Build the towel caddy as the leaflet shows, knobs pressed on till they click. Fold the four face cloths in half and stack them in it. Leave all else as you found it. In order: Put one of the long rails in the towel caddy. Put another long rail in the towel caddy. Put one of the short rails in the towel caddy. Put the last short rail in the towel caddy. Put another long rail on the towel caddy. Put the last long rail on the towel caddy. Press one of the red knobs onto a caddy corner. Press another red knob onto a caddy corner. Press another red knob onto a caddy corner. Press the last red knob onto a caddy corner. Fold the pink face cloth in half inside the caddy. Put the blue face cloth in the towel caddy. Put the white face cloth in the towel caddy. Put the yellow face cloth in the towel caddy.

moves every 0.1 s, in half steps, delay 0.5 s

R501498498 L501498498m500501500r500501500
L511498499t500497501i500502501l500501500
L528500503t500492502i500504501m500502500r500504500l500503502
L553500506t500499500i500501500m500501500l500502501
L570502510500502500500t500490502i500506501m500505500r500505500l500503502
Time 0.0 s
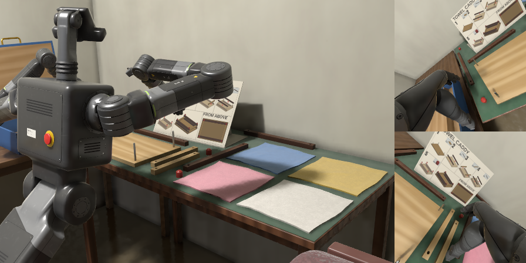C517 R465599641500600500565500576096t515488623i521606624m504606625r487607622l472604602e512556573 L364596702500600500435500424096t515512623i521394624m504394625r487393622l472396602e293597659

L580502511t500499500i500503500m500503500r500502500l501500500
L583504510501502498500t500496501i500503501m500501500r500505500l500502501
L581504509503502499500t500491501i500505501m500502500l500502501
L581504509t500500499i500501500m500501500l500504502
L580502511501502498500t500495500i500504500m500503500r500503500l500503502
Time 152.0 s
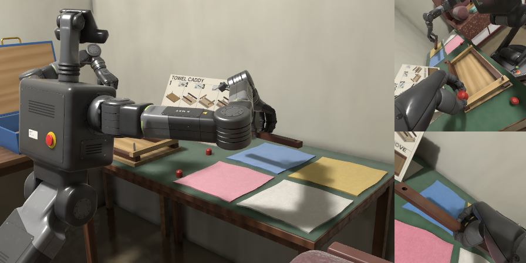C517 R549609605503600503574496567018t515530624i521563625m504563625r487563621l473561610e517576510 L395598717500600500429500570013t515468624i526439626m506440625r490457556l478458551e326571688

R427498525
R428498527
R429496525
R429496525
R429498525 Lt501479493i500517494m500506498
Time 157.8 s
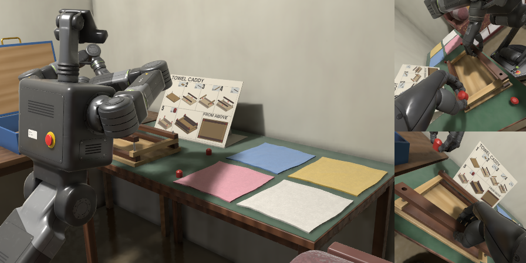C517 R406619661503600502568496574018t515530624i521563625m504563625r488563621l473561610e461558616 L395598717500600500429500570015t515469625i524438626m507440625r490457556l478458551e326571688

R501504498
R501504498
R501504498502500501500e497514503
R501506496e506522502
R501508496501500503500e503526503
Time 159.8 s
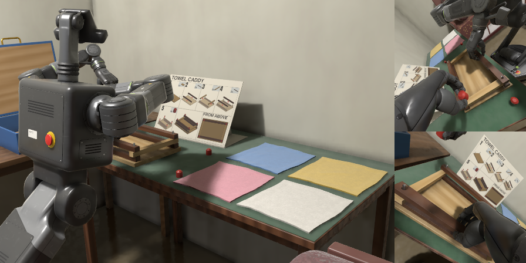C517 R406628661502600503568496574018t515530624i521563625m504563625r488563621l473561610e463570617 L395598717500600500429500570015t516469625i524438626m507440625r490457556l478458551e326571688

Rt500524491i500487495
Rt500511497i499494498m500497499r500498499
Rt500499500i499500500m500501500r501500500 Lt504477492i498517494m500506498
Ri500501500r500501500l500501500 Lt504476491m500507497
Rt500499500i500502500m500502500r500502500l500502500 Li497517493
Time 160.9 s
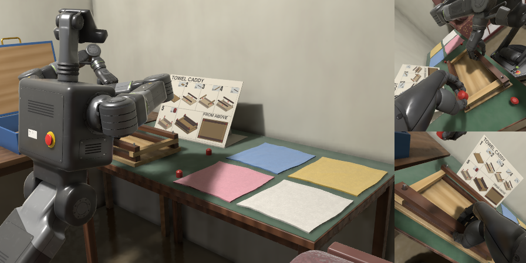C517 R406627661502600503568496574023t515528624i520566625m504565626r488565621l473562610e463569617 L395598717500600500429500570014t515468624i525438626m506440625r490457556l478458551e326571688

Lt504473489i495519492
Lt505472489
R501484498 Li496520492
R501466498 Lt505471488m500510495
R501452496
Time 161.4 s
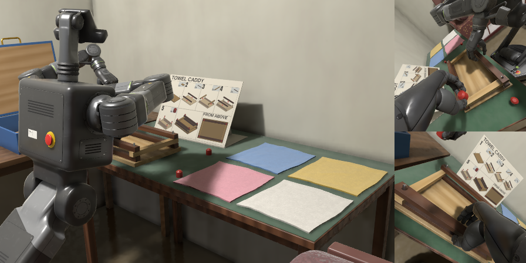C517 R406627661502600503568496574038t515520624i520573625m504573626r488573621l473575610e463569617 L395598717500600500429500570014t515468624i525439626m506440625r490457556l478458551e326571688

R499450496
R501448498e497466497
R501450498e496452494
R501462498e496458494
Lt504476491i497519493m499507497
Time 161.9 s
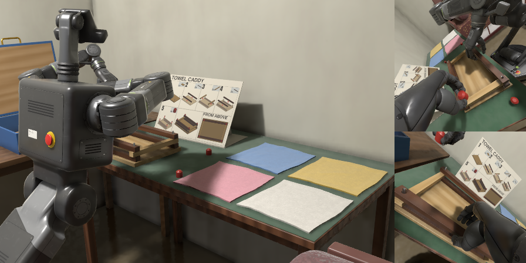C517 R406623661502600503568496573038t515520624i520573625m504573626r488573621l473576610e463568617 L395598717500600500429500570014t515468624i524438626m506440625r490457556l478458551e326571688

Lt503480493i498517494m500506498
hold
Lt503479493
Li496517493m500507497
hold
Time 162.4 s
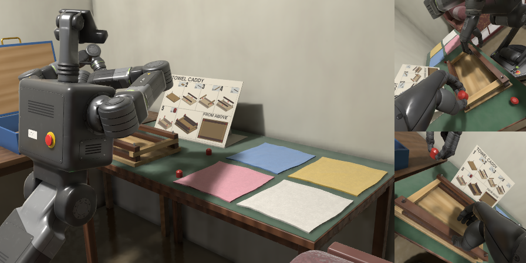C517 R406613661502600503568496573038t515520624i520573625m504573626r488573621l473576610e463558615 L395598717500600500429500570014t515468624i523438626m506440625r490457556l478458551e327571688

Rt500499501i501503501m500501500 Lt504478492
Rt500491502i501512502m500507501r500493497l500497499
Rt500479501i502523501m501519501r501474482l503481494
Rt501475499i502525499m502526500r502467461l507465476
Rt501476497i502521497m502526499r502476455l506468459
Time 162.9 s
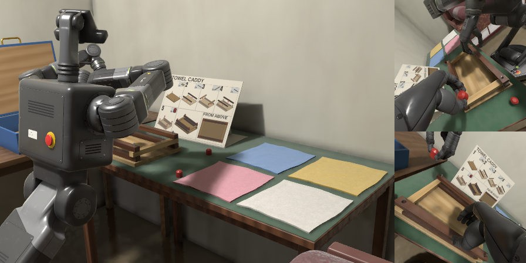C517 R406613661502600503568496573038t515520624i520573625m504573626r488573621l473576610e463558615 L395598717500600500429500570014t515468624i525439626m507440625r490457556l478458551e327571688

Rr501492465l503485460
Rt500493498l501497476
Rm500502499l500500490
Rr500500498l500500496
R514496496500502500500r500500498e506488496 L504502499500498500500t505477492i496517493
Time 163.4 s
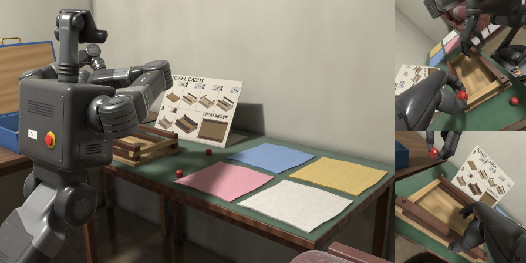C517 R406613661502600503568496574083t515498625i523598626m505595627r489542593l477547595e463558615 L395598717500600500429500570014t515469624i524439626m507440625r490457556l478458551e327571688

R532494493e519472487 L513506504500496500500t505476492i496518493
R554490490500504500500e540472479 L523512507500492500500t505475491m499508496
R571488487499506502500e557484474 L530518510500490500500
R582488487499508502500e564492470 L532522512502488501500t504474490
R584488487499506502500 L533520515502488501500i497519492
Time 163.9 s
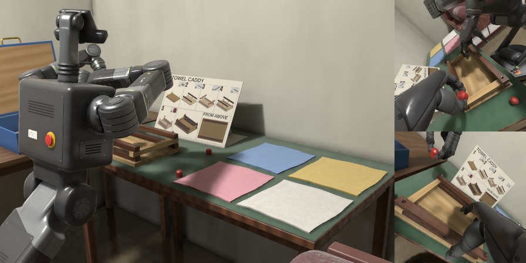C517 R406613661502600503568496574096t515488623i524606624m506606625r490540567l479539561e463558615 L395598717500600500429500570014t515469624i524439626m507440625r490457556l478458551e326571688

R580488486498506499500 L531520514500486500500t504473490
R580488486498506499500 L532520512501486498500i497520492m500508496
R580488486498506499500 L532520512501488498500t504472489
R583488485499506502500 L531520514503488499500m500509496
R585488485499508502500 L532524512502490501500
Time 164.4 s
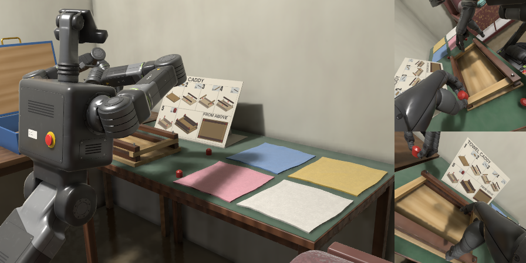C517 R422611659501600503571497570096t515488623i524606624m506606625r490540566l478539560e474553609 L401603720499600500423500564014t516468625i523438626m506440625r490457556l478458551e330572689

R584490487497508501500 L528528511502490501500t504471488i496521491
R583492489498506499500 L521534507500492500500
R583494491500506500500 L510536503
R582500495500506500500 L504532501
R582506499500506500500 L501522498
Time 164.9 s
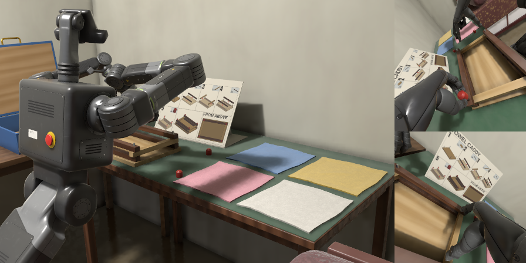C517 R443608656500600501575499566096t515488623i524606624m506606625r490540566l478539560e490551599 L410609725500600500417500555014t516468624i524438626m505440625r490457556l478458551e335574690

R584510502 L501512498
R582510501500504500500
R581510503500506500500 Lt503471488
R583512504t500502500i500499500m500498500
R581512503503504499500t500501500i501500500m500500501
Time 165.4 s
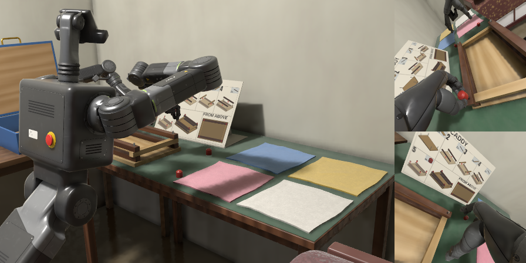C517 R465608654500600500578500562096t515488623i524606624m506606625r490540566l478539560e503552586 L413618726500600500414500551014t515468624i522438626m505440625r490457556l478458551e338578691

R581512503503506499500t500503501i500497501m500497500
R573516502 Lt503476491i499519493m501507497
R563522501500504500500t500504501i500497501m500500499 Lt503480493i499517494m501505498
R544524501t500505501i500495500m500496500
R529524501t500506501i500498500m500497500l501500499
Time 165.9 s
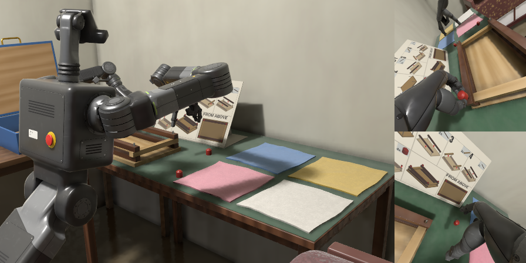C517 R486611656500600500581500559096t515489623i523605625m506605625r490540566l478539560e511556576 L413619726500600500414500552014t514468624i522438626m505440625r490457556l478458551e338578691

R519522500t500501500i500501500m500498500 Lt503479493m499507497
R513522498t500504500i500497500m500495500
R509520497t500504500i500494500m500495500 Lt504478492i497517493
R508518496t500505500i500489500m500494501 Lt504477492i497518493m500508497
R507520498t500504499i500491499m500494500
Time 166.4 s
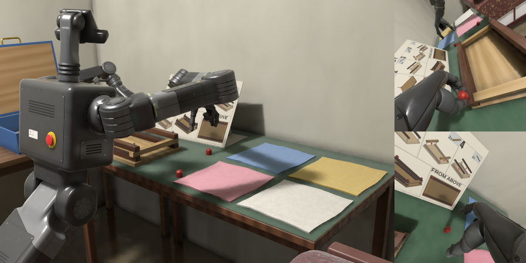C517 R502617657500600500583500556092t515494624i524599626m506602625r490540566l478539560e514560570 L413619726500600500414500552014t514468624i524438626m506439625r490457556l478458551e338578691

R505520497t500505500i500496500m500494500 Lt504476491
R505520497t500505500i500496500m500490500
R505518497t500507500i500495500m500494500 Lt505475491i495518493m500509496
R505520497t500510500i500492500m500491500
R503520497t500505500i500495500 Lt506474490i495519492
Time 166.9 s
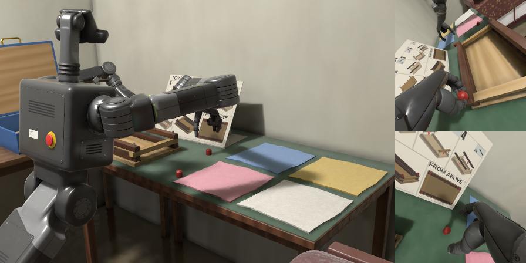C517 R505622657500600500583500556079t515500625i524592626m506595625r490540566l479539559e515564569 L413619726500600500414500552013t514468624i525439625m506440625r490457556l478458551e338578691

R503520499t500508500i500495500 Lt505473490
R504518499t500503500i500495500m500495500 Lm500510496
R503516499t500504500i500495500m500495500 Lt505472489i496520492
R501510496t500503500i500495500m500495500
R501504496t500504500i500496500m500496500 Li495520491m500510495
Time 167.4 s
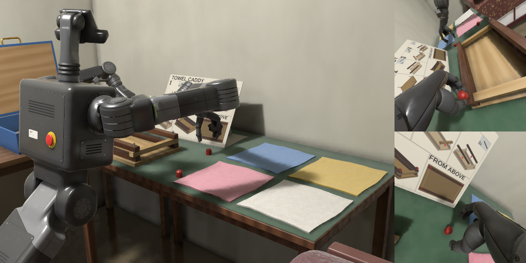C517 R506628657500600500583500556058t515510624i524583625m506583625r490540566l479539559e515567570 L413619726500600500414500552014t514468624i525439626m506440625r490457556l478458551e338578691

Rt500504500
Rt500506499i500497499m500497499r500501499
R501498498t499500500i500499500m501500500
Rt499500500i500501500r500501500 Lt505476491i499518493m499507497
Rt500499500i500501500r500500501 Lt504479493i499517494m500505498
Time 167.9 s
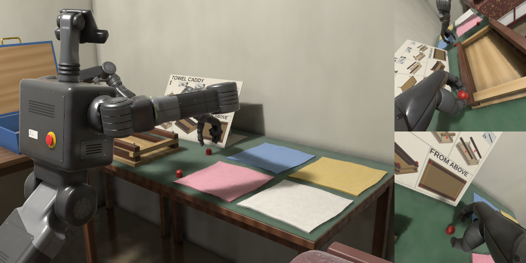C517 R507632657500600500583500556045t515516624i524576626m506576625r490540566l479539559e516569570 L413619726500600500414500552013t514468624i526439625m506440625r490457556l478458551e338578691

hold
L499496496m500506498
Lm500506497
L499496496t504478492i496518493m500507497
L499498496
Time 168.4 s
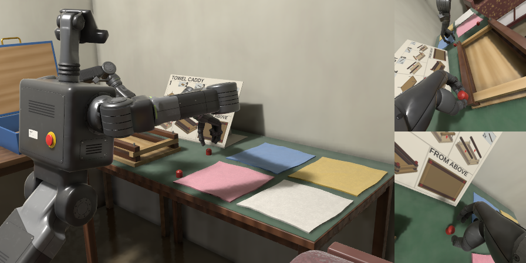C517 R507633657500600500583500556040t515519624i524574625m507574625r490541566l479539559e516569570 L413619726500600500414500552014t515468624i524438626m506440625r490457556l478458551e338578691

L499498496t505477492
Lm499507497
Lt504479493i498517493m499506497
hold
hold
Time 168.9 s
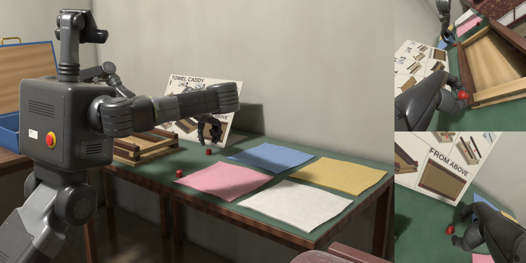C517 R507633657500600500583500556040t515520624i524574625m507574625r490540566l479539559e516569570 L413619726500600500414500552014t515468624i524438626m506440625r490457556l478458551e338578691

hold
L501500498t503478493i497517494
L501504498t503477492
L501506496
L499506496t504476491i496518493m500507497
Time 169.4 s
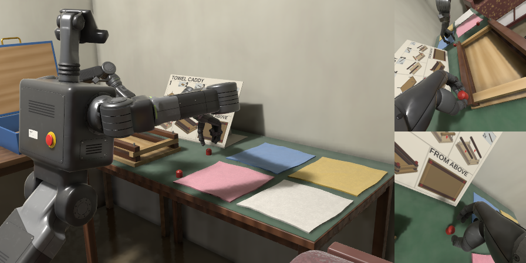C517 R507633657500600500583500556040t515520624i524574625m507574625r490540566l479539559e516569570 L413619726500600500414500552014t515469625i524438625m506440624r490457556l478458551e337578691

L499506497
L499504497t504475491i496519493
L501504498m500508497
L501506498t504474490i496519492
L501506498t505474490i495520492
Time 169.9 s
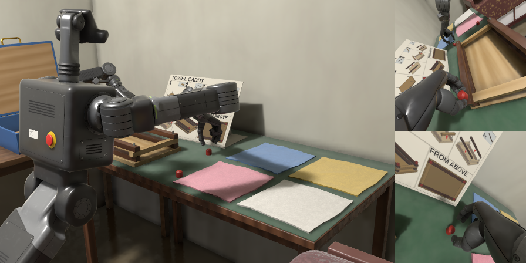C517 R507633657500600500583500556040t515520624i524574625m507574625r490540566l479539559e516569570 L413621726500600500414500552014t515468624i525439626m506440624r490457556l478458551e337579691

L501504496t505473490m500509496
L501506496t505471488i496521491
Li497521491m500509496
hold
L499504497
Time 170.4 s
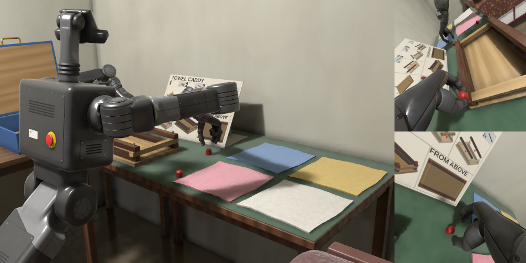C517 R507633657500600500583500556040t515520624i524574625m507574625r490540566l479539559e516569570 L413623726500600500414500552013t515468624i525439626m506440625r490457556l478458551e337580691

L501502496
hold
L499500496
L498498493
hold
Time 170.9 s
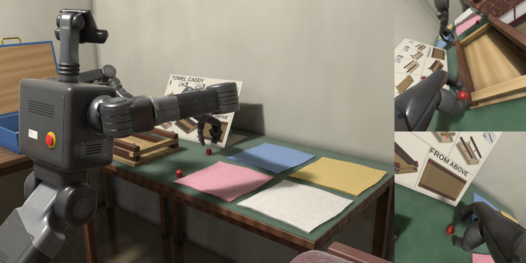C517 R507633657500600500583500556040t515520624i524574625m507574625r490540566l479539559e515569570 L413623726500600500414500551013t515468624i525439625m506440625r490457556l478458551e337580691

L499498496
L499496497
L497498497
L497502495
hold
L499504496
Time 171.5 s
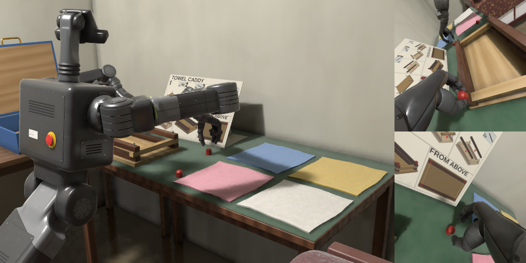C517 R507633657500600500583500556040t515520624i524574625m507574625r490540566l479539559e516569570 L413623726500600500414500551013t514468624i525439625m506440625r490457556l478458551e337580691

L499506497t507471488m500510495
L497506497
L499504497
L501502498
L500502500
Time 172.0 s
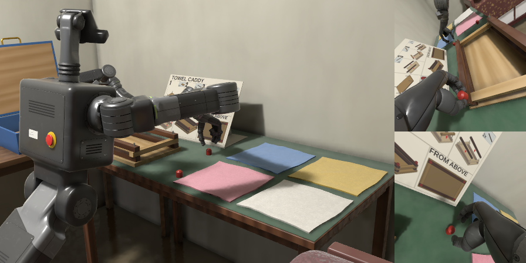C517 R507633657500600500583500556040t515520624i524574625m507574625r490540566l479539559e516569570 L413623726500600500414500551013t514468624i525439625m506440625r490457556l478458551e337580691

L500500500
L503498499
L503500497
L503498497
L504496495
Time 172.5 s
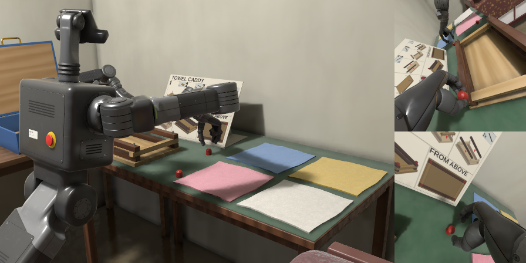C517 R507633657500600500583500556040t515520624i524574625m507574625r490540566l479539559e516569570 L413623726500600500414500552013t515468624i525439625m506440625r490457556l478458551e337580691

L504500495
L504502495
L504502495
L504504495
L501504496
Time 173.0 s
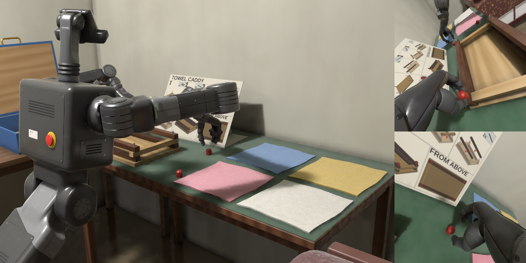C517 R507633657500600500583500556040t515520624i524574625m507574625r490540566l479539559e516569570 L413623726500600500414500552013t516468624i525439626m506440624r490457556l478458551e338580691

L501506496
hold
L501506498
Lt504471488i495521491m500508496
hold
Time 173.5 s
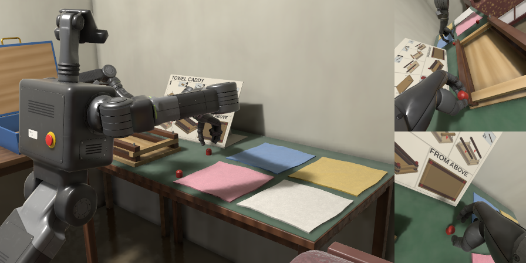C517 R507632657500600500583500556040t515520624i524574625m507574625r490540566l479539559e516569570 L413623726500600500414500551013t516468624i525439625m506441624r490457556l478458551e338580691

L499504497
hold
L499506497i499521491m500507497
L500502494
L497502495
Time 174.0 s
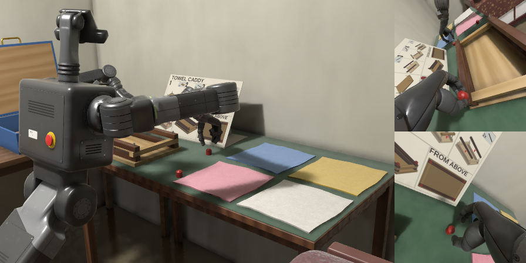C517 R507633657500600500583500556040t515520624i524574625m507574625r490540566l479539559e516569570 L414623726500600500414500552014t516469624i523439625m506441624r490457556l478458551e338580691

hold
L499504497
hold
L499506497
L499506496i494521491m499509497
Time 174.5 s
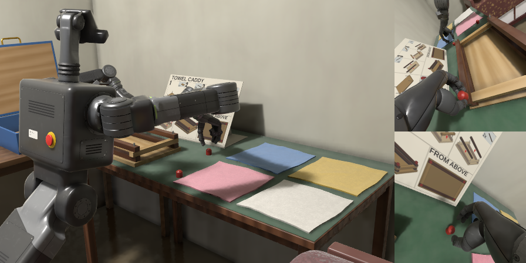C517 R507633657500600500583500556040t515520624i524574625m507574625r490540566l479539559e516569570 L413623726500600500414500551013t515469624i526440625m507441624r490457556l478458551e338580691

L498502493
L497502495
L499504497
L499506497
hold
L499508497t507471489m500510496
L497506495
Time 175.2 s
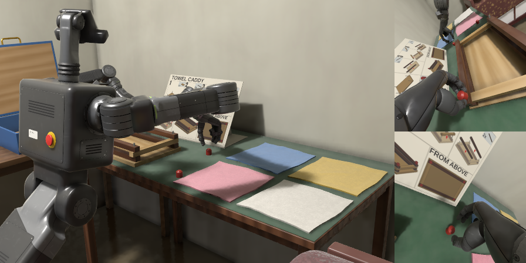C517 R507633657500600500583500556040t515520624i524574625m507574625r490540566l479539559e516569570 L413623726500600500414500551012t514468624i526441625m506440625r490457556l478458551e337580691

L497504497
hold
Lt508471488
hold
L499506497
hold
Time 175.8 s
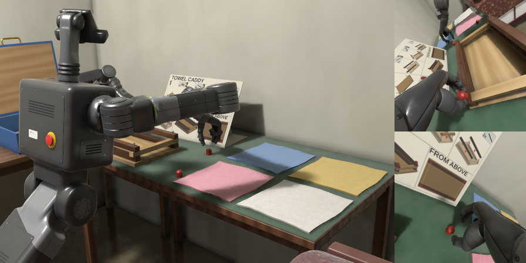C517 R507633657500600500583500556040t515520624i524574625m507574625r490540566l479539559e516569570 L413623726500600500414500551012t514468624i527441625m506440625r490457556l478458551e337580691

L495504496
L497504497
hold
L499504497
L499506497
L499508497
